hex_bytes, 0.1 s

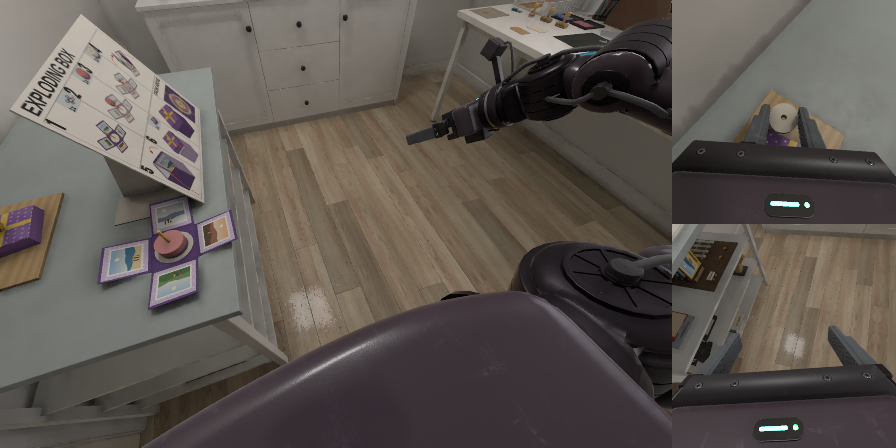R 205 319 471, -47 68 56, 79 6 61, 110. L -742 375 324, -52 74 42, 62 0 78, 34. Base. Camera 456, 0 82 57, 100 0 0

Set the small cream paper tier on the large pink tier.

84173786F8BE85079D00074F89B7507C6803844B62800800800
